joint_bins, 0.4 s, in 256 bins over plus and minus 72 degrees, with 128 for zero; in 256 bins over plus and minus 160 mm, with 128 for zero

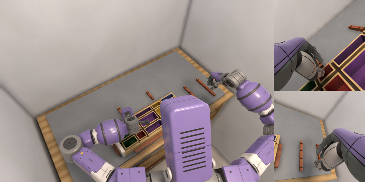R joints 127 63 -77 100 75 -79 36, 572 -299 265, 0 0 -100, 100 0 0, 16, tips 14 34 124, 21 67 125, 4 62 125, -10 40 66. L joints 108 57 -90 133 32 -86 93, 497 179 101, 17 0 -99, -96 -24 -16, 15, tips 15 -36 123, 21 -68 124, 4 -63 123, -10 -40 66. Torso joints 392. Base. Camera -24 179 1104, 58 -5 -81, -8 -100 0

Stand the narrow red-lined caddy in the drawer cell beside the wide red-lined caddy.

128 128 128 128 128 128 128 42 128 128 128 128 128 128 128 128 128 128 128 128 130 128 130 129 131 127 127 42 127 130 129 128 128 129 128 129 129 128 128 128 128 128 128 128
